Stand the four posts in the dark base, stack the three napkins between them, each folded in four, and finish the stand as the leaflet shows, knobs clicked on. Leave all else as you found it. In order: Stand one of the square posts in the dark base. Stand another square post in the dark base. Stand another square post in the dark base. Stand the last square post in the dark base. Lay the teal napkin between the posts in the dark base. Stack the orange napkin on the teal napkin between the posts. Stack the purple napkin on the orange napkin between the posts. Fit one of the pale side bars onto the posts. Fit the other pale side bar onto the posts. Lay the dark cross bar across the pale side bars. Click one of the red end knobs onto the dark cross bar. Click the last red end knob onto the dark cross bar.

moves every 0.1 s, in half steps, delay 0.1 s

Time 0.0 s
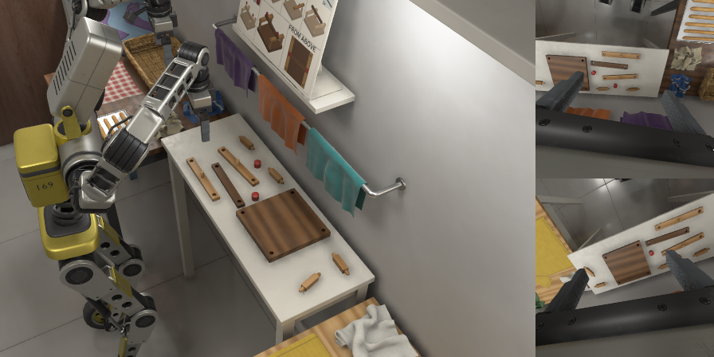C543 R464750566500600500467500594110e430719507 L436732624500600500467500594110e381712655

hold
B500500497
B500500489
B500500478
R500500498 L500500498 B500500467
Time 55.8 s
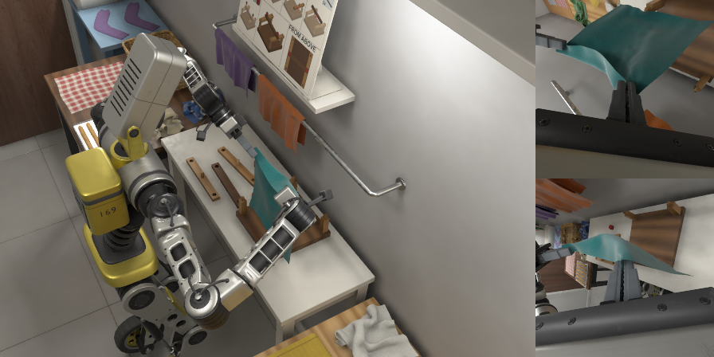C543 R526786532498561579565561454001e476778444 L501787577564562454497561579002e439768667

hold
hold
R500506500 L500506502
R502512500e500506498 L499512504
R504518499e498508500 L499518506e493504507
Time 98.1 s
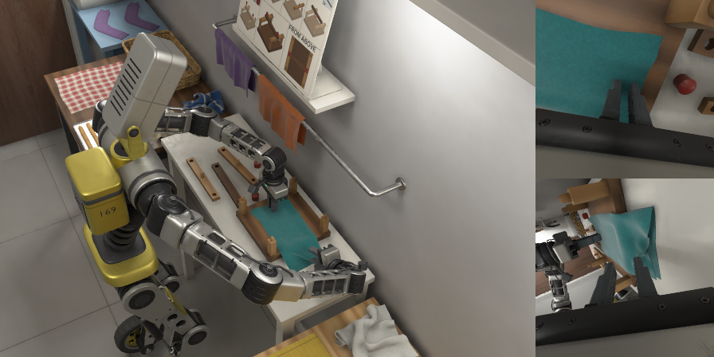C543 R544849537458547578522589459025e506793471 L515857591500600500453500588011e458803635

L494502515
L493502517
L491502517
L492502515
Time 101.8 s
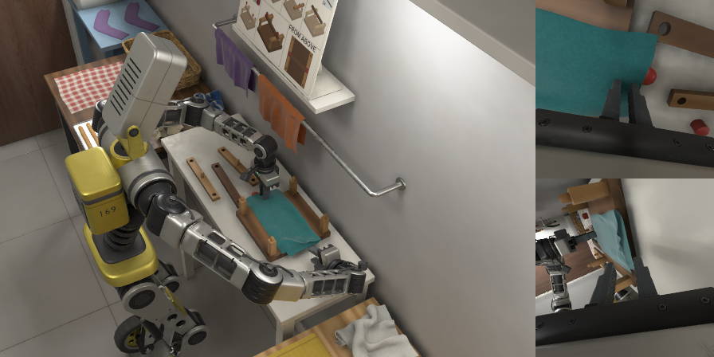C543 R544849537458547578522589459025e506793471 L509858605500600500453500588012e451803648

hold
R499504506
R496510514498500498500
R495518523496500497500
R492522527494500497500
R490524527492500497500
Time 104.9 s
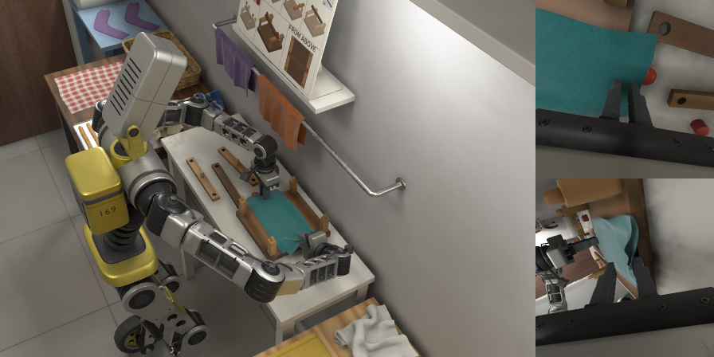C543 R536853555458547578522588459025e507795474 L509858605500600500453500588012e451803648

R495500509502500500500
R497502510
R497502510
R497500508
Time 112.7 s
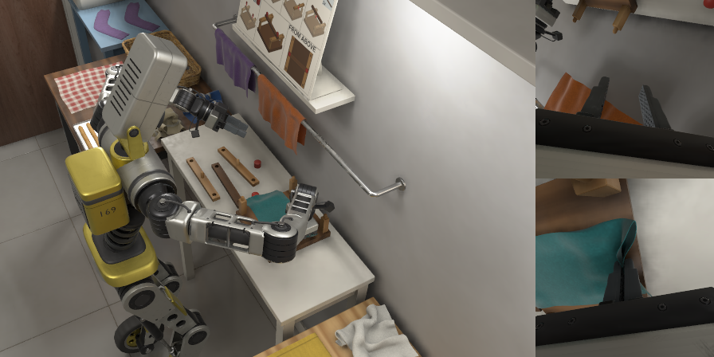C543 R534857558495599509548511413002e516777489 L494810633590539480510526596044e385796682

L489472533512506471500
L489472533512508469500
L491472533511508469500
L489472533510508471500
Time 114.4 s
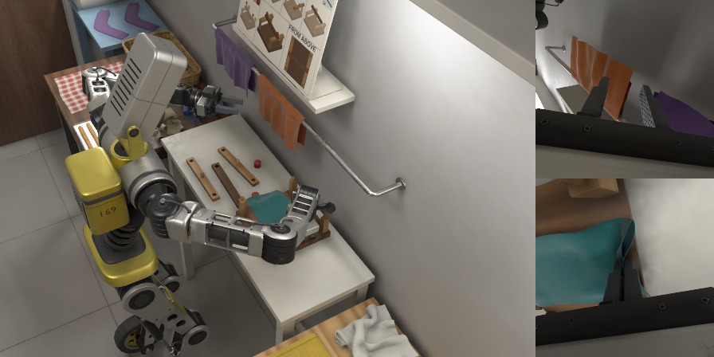C543 R535857557493599512547514413002e516777487 L489797648596500471529500596044e365795678

R511494481517500509500
R513496478517500509500
R513498478517500510500
R511498477519500511500
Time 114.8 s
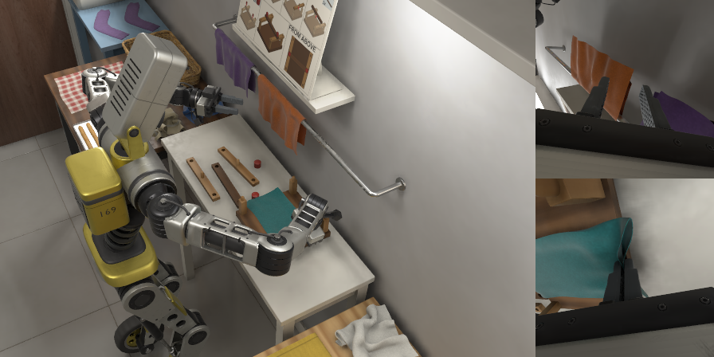C543 R537856553488597523546526415002e513779480 L489797648596500471529500596044e365795678

R511498477519500509500
R514498476519502509500
R513498478519500511500
R511500477519500511500
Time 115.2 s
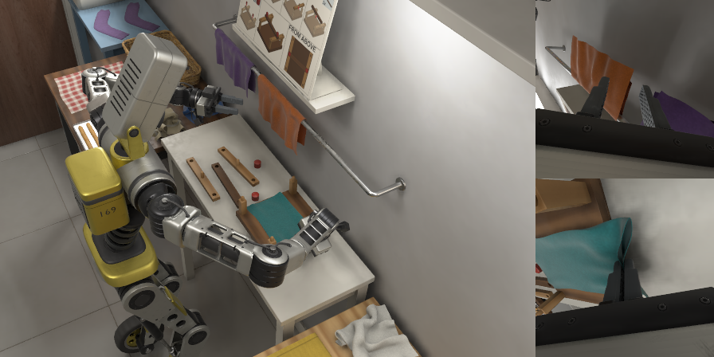C543 R540855548481591536543541420002e509781474 L489797648596500471529500596044e365795678

R511500479517500510500
R511500481515500508500
R508500485511500506500
R504500488507500505500
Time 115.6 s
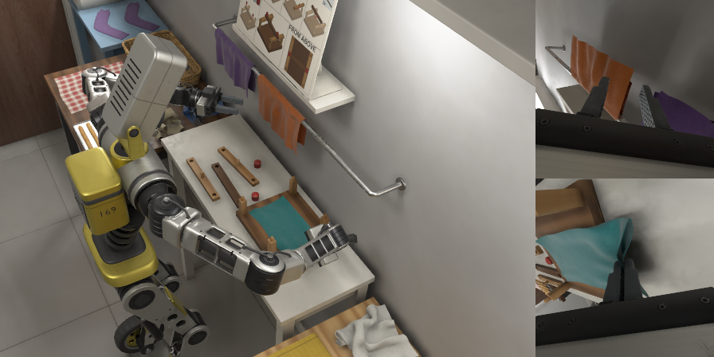C543 R543855544475584548540554426002e507784471 L489797648596500471529500596044e365795678

R503500494
R502500500502500500500
R500500502
hold
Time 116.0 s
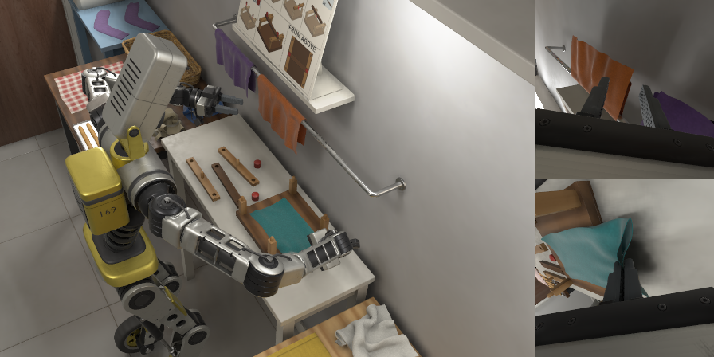C543 R543855542473582551539557428002e507785470 L489797648596500471529500596044e365795678

hold
R503500496
R507500493
R510500489
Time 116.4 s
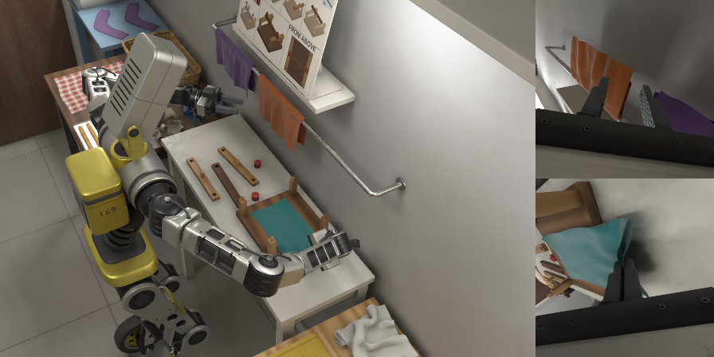C543 R544855542473582551539558428002e507785470 L489797648596500471529500596044e365795678

R509498491
R505494495494500497500
R502490498487500494500e505482505
R497480504481500489500
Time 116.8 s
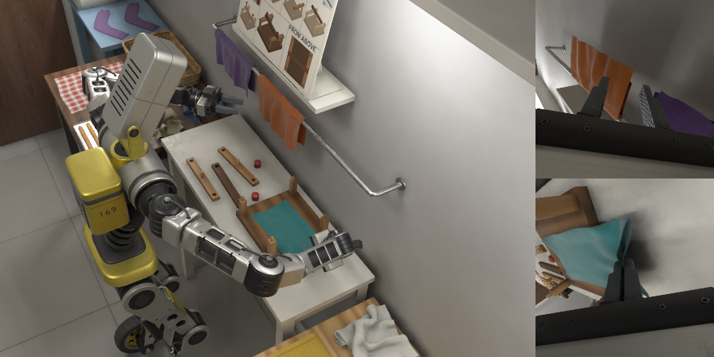C543 R545854540474584548539555426002e507784470 L489797648596500471529500596044e365795678

R494472511480500487500
R492470513477500489500
R492470513477500489500
R492472515477500489500
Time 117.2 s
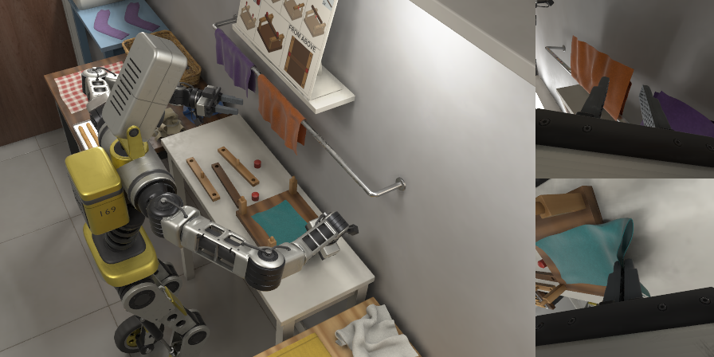C543 R544848542482592534543539419002e508779471 L489797648596500471529500596044e365795678

R490474515477500489500
R490474515477498489500
R490476517477498489500
R489478519477500489500
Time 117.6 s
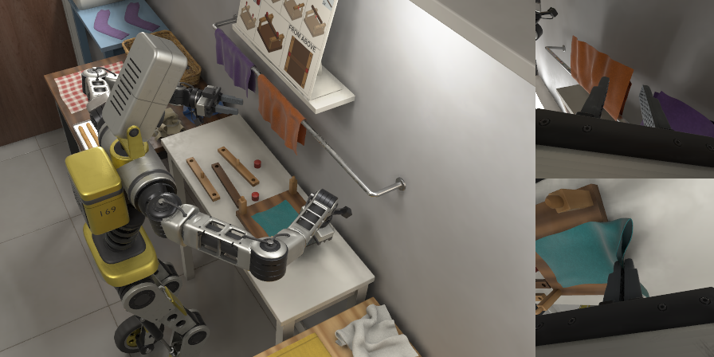C543 R542843546490598518547521414002e510775475 L489797648596500471529500596044e365795678

R489480519478500487500
R487482518478500487500
R487484518477500489500
R487486520477500489500
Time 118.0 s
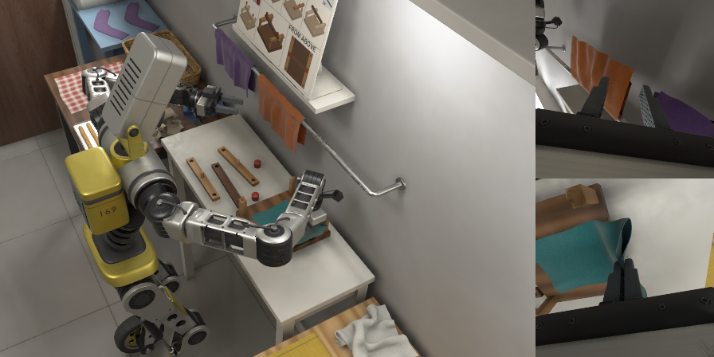C543 R539838550499600501547501412002e513771482 L489797648596500471529500596044e365795678

R487486522477500489500e513474548
R487488522477500489500e512474554
R486488524479500489500e510478554
R484490524479500489500
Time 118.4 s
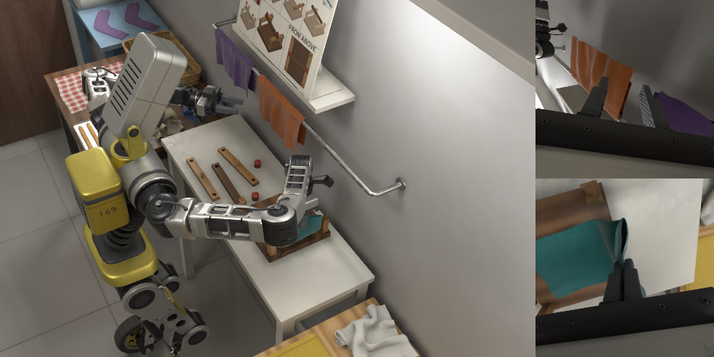C543 R537836554508598484547482413002e516766493 L489797648596500471529500596044e365795678

R484490524477500489500
R484490526478500487500
R484492526480500487500
R484494524479500489500
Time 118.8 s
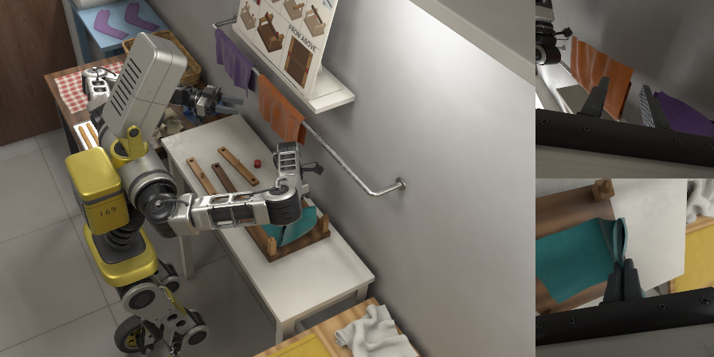C543 R533833560517593469544464418002e518762506 L489797648596500471529500596044e365795678

R486496524479500491500
R484500526483500491500
R484502528487500492500
R484504528489500492500
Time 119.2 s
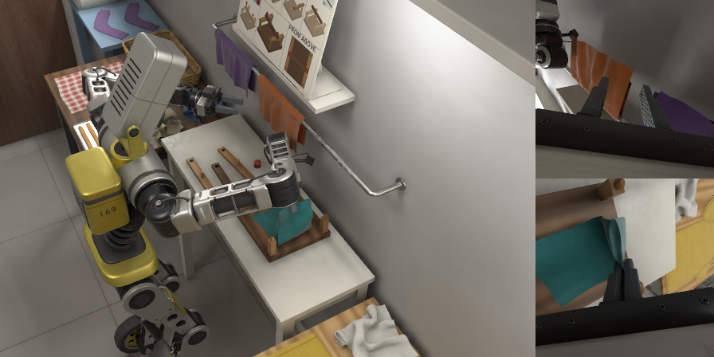C543 R530833566523587456541450424002e518761520 L489797648596500471529500596044e365795678

R484508526489500494500
R484510526489500494500
R484512526489500494500
R484514526489500494500
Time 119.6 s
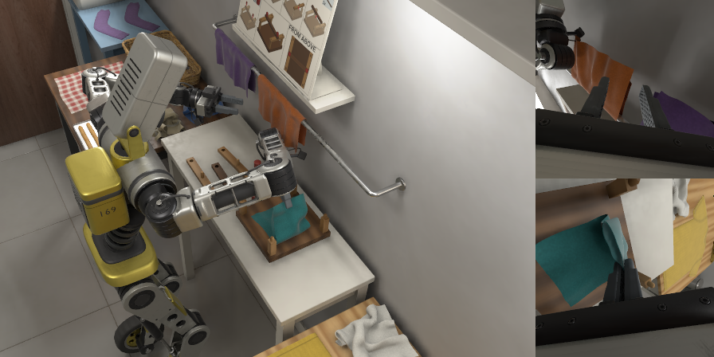C543 R526834571527582449538442428002e516763531 L489797648596500471529500596044e365795678

R484516526489500492500
R486514524489500492500
R487516522491498495500
R489518521492500497500
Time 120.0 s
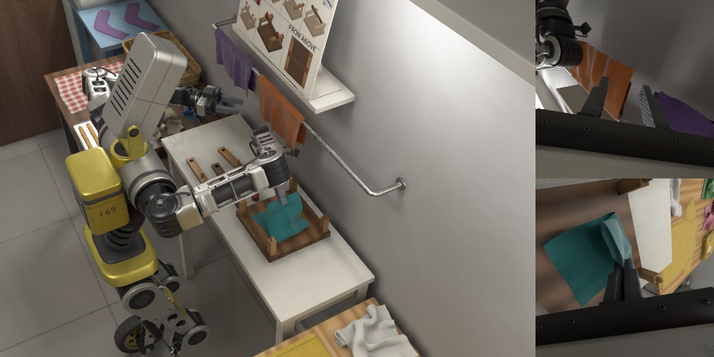C543 R523838577531575442535434433002e513766542 L489797648596500471529500596044e365795678

R489520521494500497500
R489524521496500497500
R489526519
R490526515498500498500
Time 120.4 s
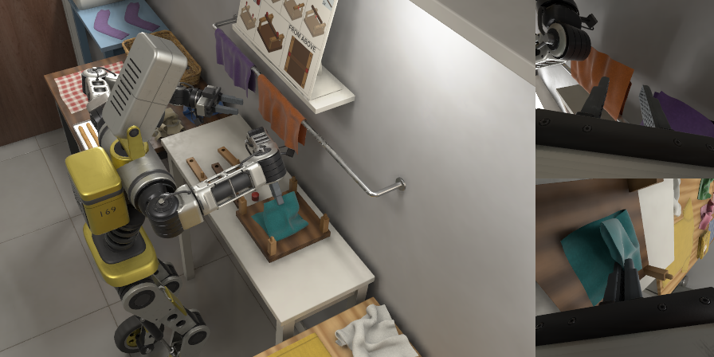C543 R521843581532572439534431436002e510771550 L489797648596500471529500596044e365795678

R492524513496500497500
R492520511
R495514507
R497508504
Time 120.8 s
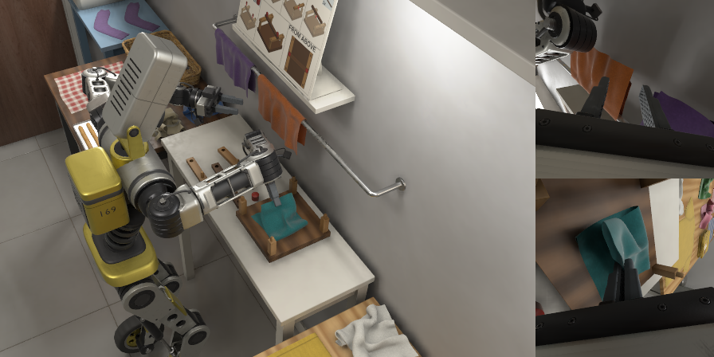C543 R519847584533571438533430437002e507775554 L489797648596500471529500596044e365795678

hold
hold
hold
R500500502498500500500
R497502504
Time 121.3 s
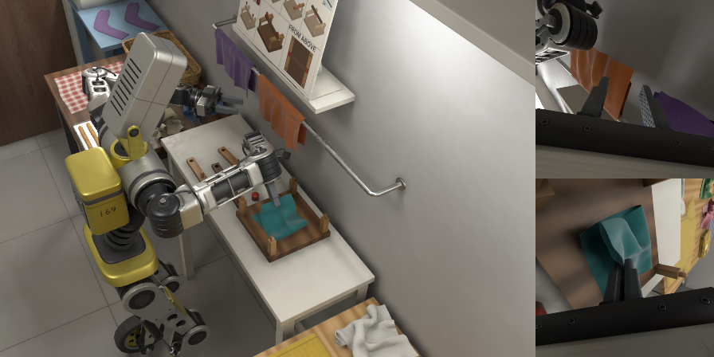C543 R519848584533571438533430437002e507776555 L489797648596500471529500596044e365795678

R493506505498500500500
R493508507498500498500
R493510509496498497500
R493512507
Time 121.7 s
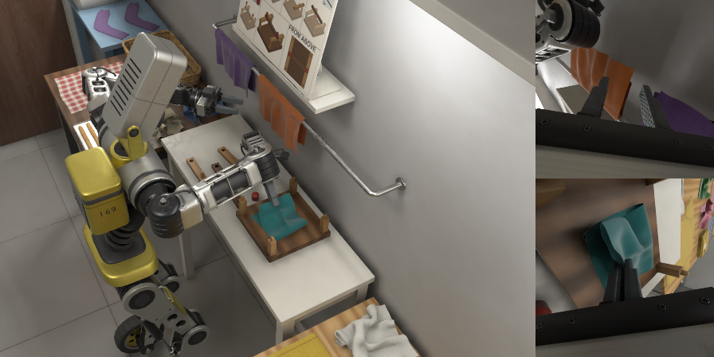C543 R518849586534570437533428439002e506777557 L489797648596500471529500596044e365795678

R495512505496500499500
R497512504496500497500
R498512502
R500512498498500498500
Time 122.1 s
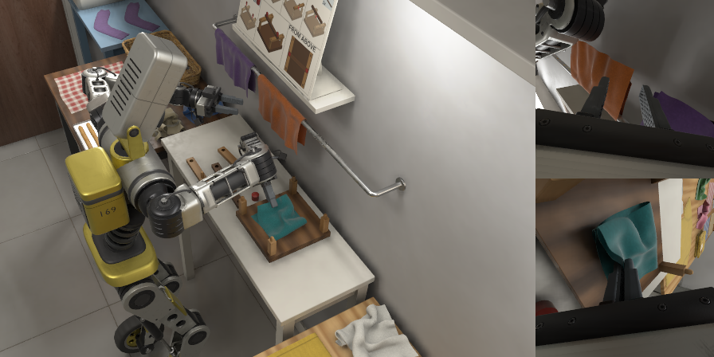C543 R517852587535567435532426441002e504780560 L489797648596500471529500596044e365795678

R500510498
R500508500498500500500
hold
hold
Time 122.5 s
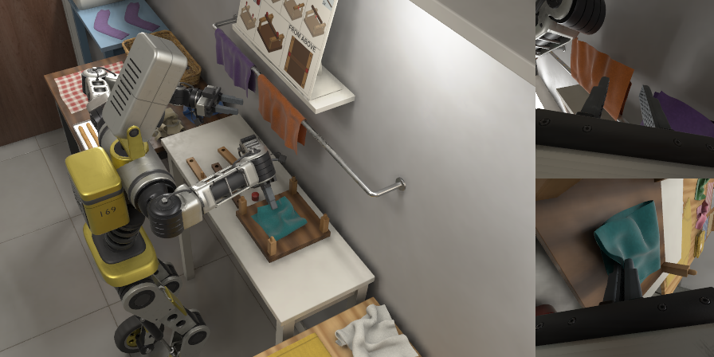C543 R517854587535567434532425442002e503781560 L489797648596500471529500596044e365795678

R500500500
hold
R500500500500500500512
hold
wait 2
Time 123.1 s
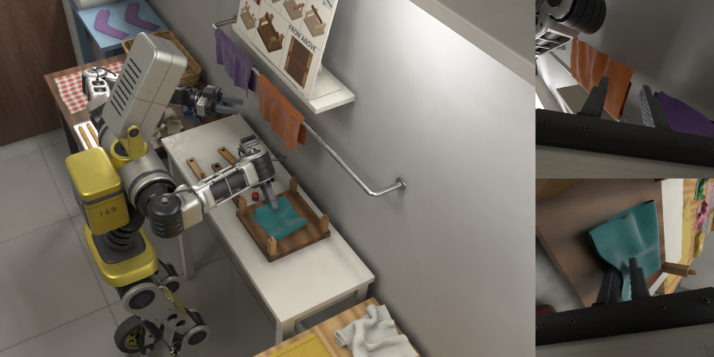C543 R517854587535567434532425442014e503782560 L489797648596500471529500596044e365795678

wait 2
R500500502
R497500506
R495498507
R495496509
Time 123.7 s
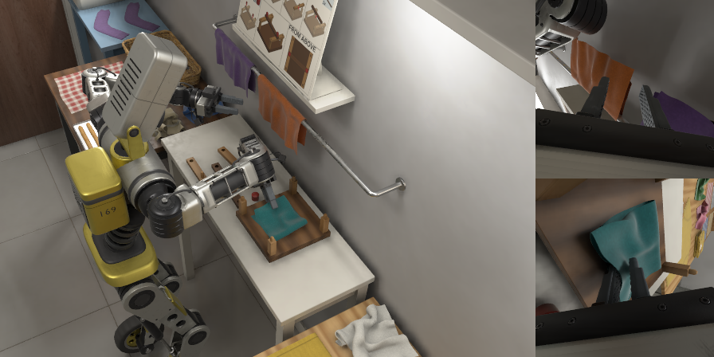C543 R516854587535566434532425442014e503782561 L489797648596500471529500596044e365795678

R494494511
R492494515
R491494517
R491492517
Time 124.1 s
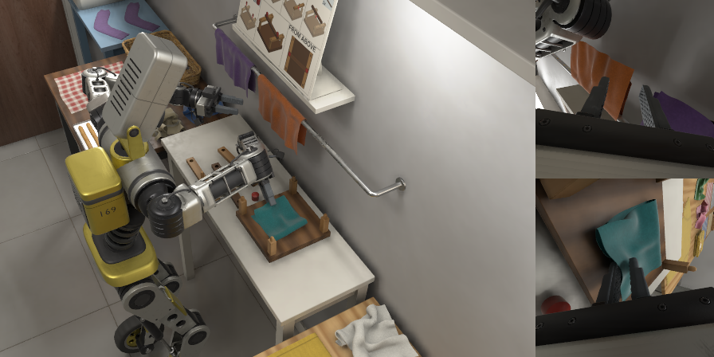C543 R515853590535566434532425442014e501782563 L489797648596500471529500596044e365795678

R490488517
R490484517
R492480515
R492476511
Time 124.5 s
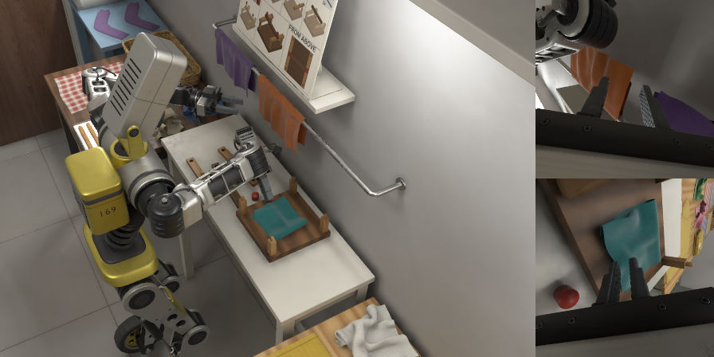C543 R513850594535566434532425442014e498782565 L489797648596500471529500596044e365795678

R493472507
R494468501
R494472499
R496478499
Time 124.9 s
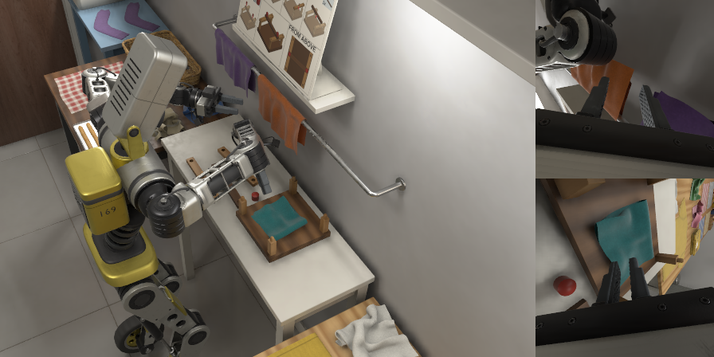C543 R511843595536566434532425442014e498778566 L489797648596500471529500596044e365795678

hold
hold
hold
R503498496504496499530
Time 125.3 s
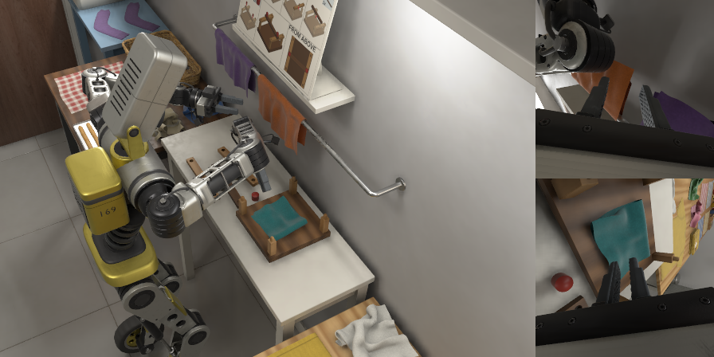C543 R511842595535567434532425442014e498776565 L489797648596500471529500596044e365795678

R503496494510492497500
R505492491517488496500
R506490487521484495500
R508486487525482494500
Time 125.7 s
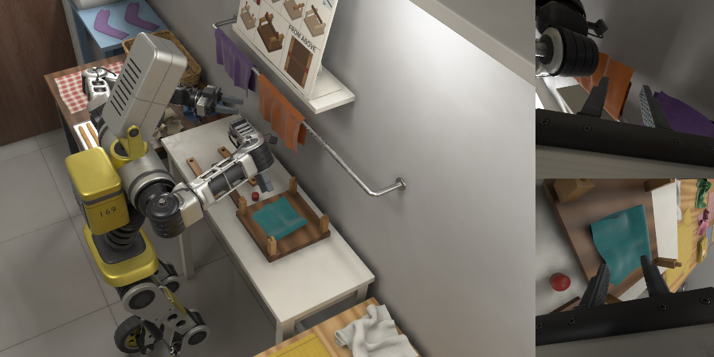C543 R512840593542571443534430437044e502772561 L489797648596500471529500596044e365795678

R508486485527480494500e528452449
R508484485527480492500e526454445
R506484485527480492500
R506484487529478494500
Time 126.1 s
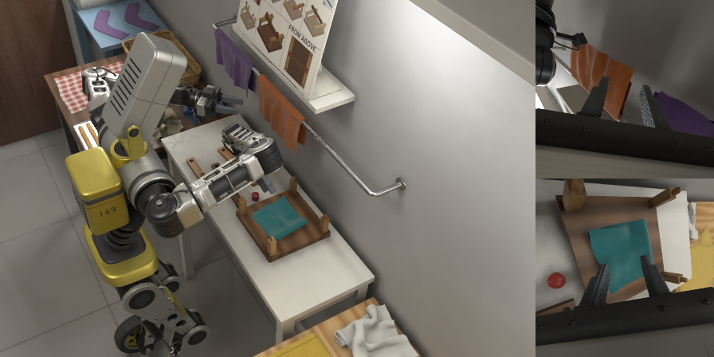C543 R513837590553578466541442430044e508763550 L489797648596500471529500596044e365795678

R508482487529478494500
R510480487527480494500
R510480487527480492500
R510480487527480492500
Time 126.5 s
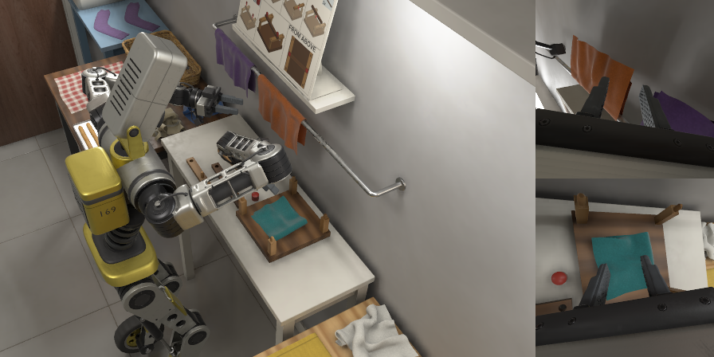C543 R515833587561579493550455426044e512757537 L489797648596500471529500596044e365795678

R512478488527478494500
R514476490527478494500
R512476488529480492500
R512476486529480492500
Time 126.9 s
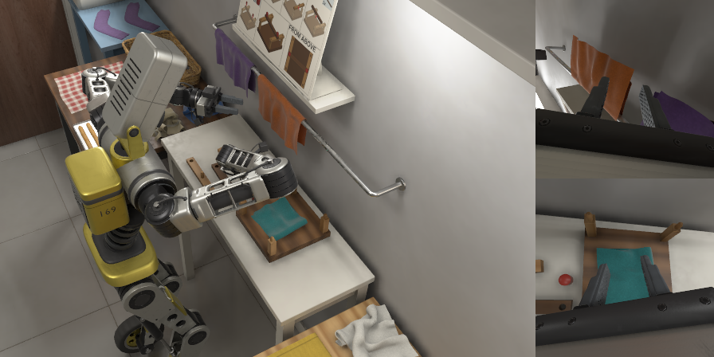C543 R518828585564574519560468427044e515754521 L489797648596500471529500596044e365795678

R512474484527478492500
R514474484527478492500
R512472486529478494500
R510470485529480494500e486546387
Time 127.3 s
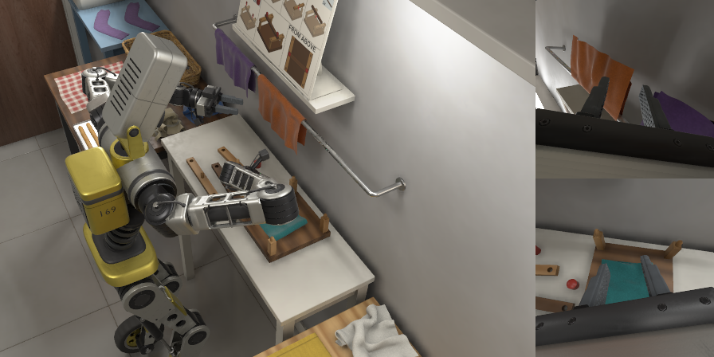C543 R520822581563564545570480431044e516756501 L489797648596500471529500596044e365795678

R510470485527480492500e478560390
R510472489527480492500e470562401
R507472495527480494500e463580408
R502478498523482495500e463592424
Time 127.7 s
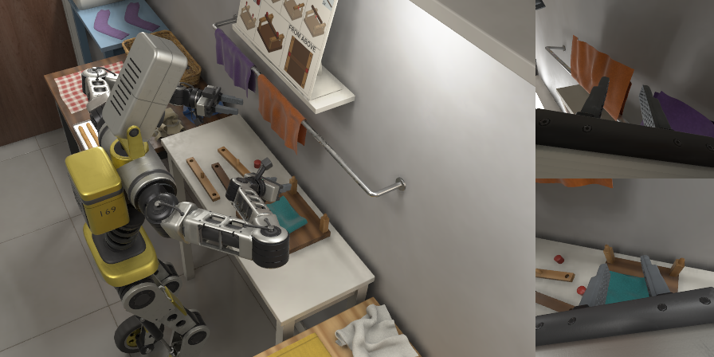C543 R522816579557549566579489440044e511767478 L489797648596500471529500596044e365795678

R503484494517488496500e464582444 Le500502500
R503484496513490496500e467566461
R501484496513492496500e470552471
R501486496513492496500e469546473
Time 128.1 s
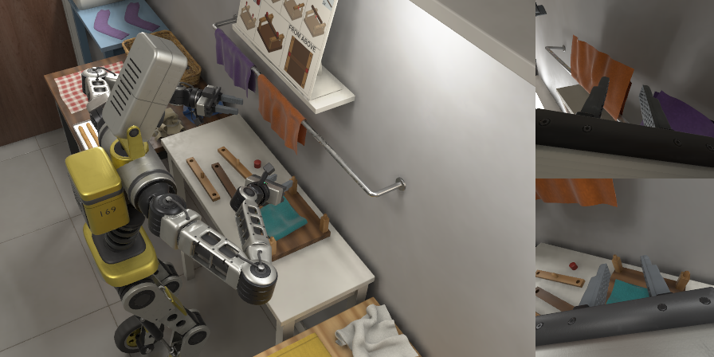C543 R522812578552538577584493446044e503785465 L489797648596500471529500596044e365795678

R502484500515488496500e469540475
R502482502517488496500e471538480
R504480503519488495500e472534482
R505474505523484493500e472532484
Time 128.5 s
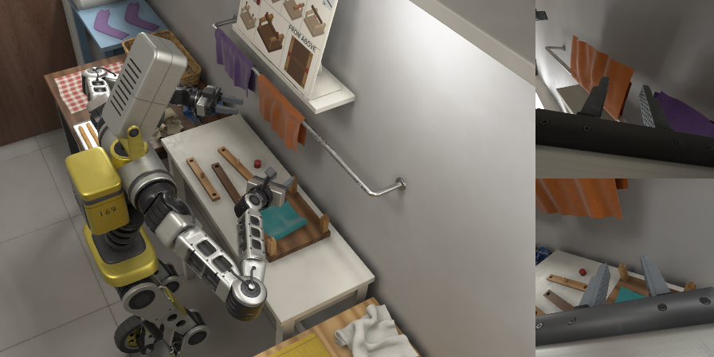C543 R523808578546528584588497453044e496794460 L489797648596500471529500596044e365795678

R507468507527480494500e475530490
R509468509527480494500e482526495
R511472508523484493500e490524501
R507478505519486495500e493520503
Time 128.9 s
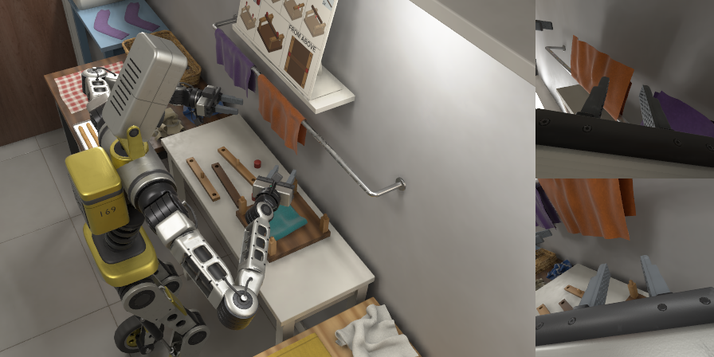C543 R524802580534509593594499465044e491800458 L489797648596500471529500596044e365795678

R505482505515490496500
hold
hold
R500500500500500500500
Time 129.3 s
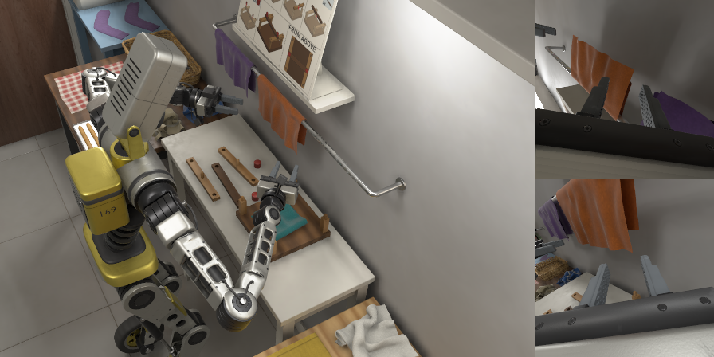C543 R525799580529500596596500471044e491803458 L489797648596500471529500596044e365795678

hold
L502500500
R505500509 L510500497
R507500521 L519502495
R510502532 L531504494
R511502538e523530538 L540504492
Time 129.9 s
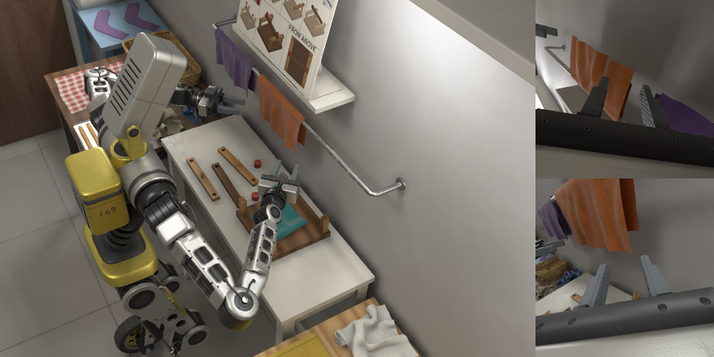C543 R526799583529500596596500471044e492804460 L491797647596500471529500596044e368796678

R512500540502498500500e522532542 L542502488
R512500540e520530543 L540502488
R511500538500500500500e518526543 L538502489
R509500534e513526538 L534500491
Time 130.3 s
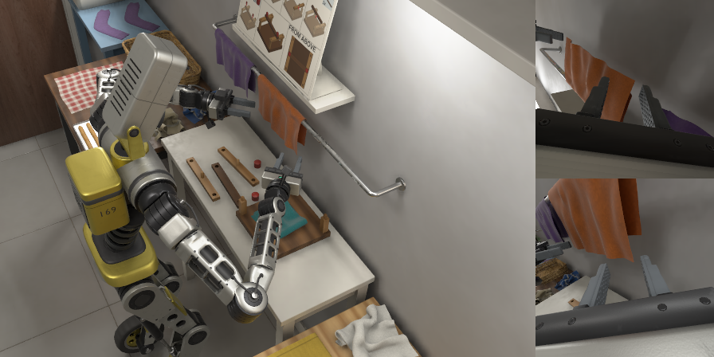C543 R529799591528499596596500472044e497810469 L500798645596500471529500596044e378799681

R508500527e510522532 L527500492
R505500521e506516525 L521500493
R504500515e506510517 L515500496
R503500508e503506510 L508500497
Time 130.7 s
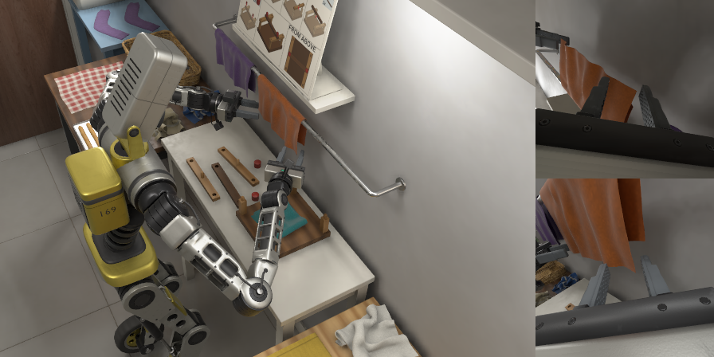C543 R530799597528500596596500472044e500815476 L506798643596500471529500596044e385800681

R501500504 L504500499
hold
hold
R500500500500500500491 L500500500500500502460
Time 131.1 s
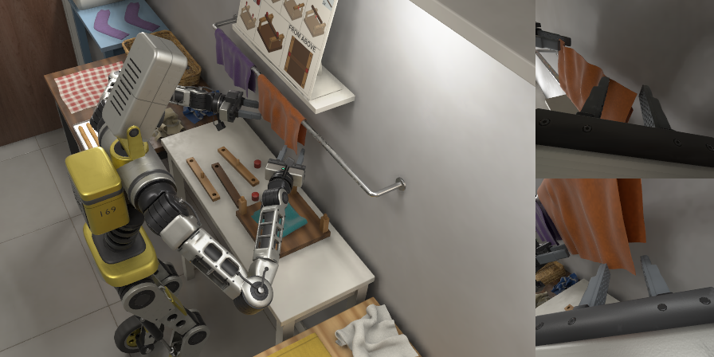C543 R531799599529500596596500471044e500816477 L507798642596500471529500596044e386800681

L500500500500500502460
R500500500500500500491 L500500500500500500460
L500500500500500500489
R500500500500500500491 L500500500
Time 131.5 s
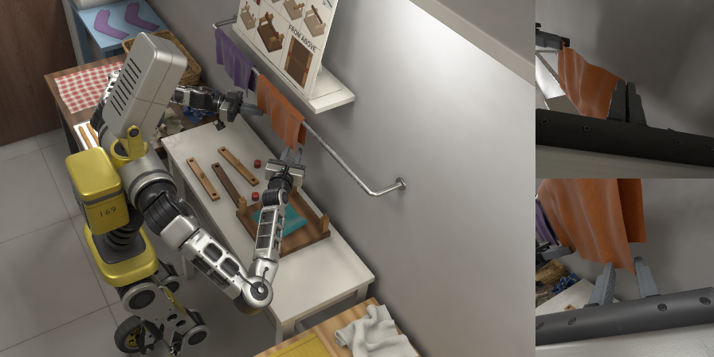C543 R531799599529500596596500471028e500816477 L507798642596500471529500596002e386799681

hold
R500500500500500500491
hold
R500500500500500500496
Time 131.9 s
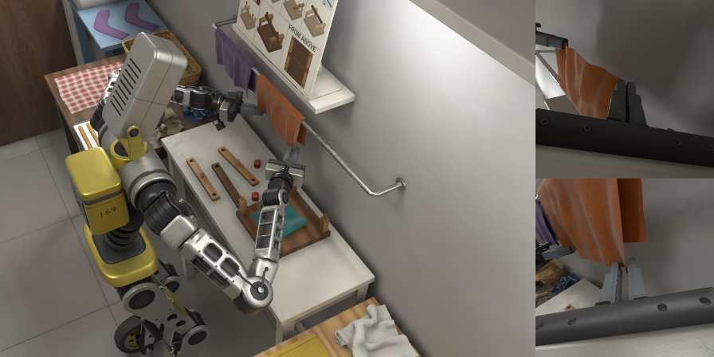C543 R531799599529500596596500471010e500816477 L507798642596501471529500596002e386799681

hold
R500500500500500500497
hold
hold
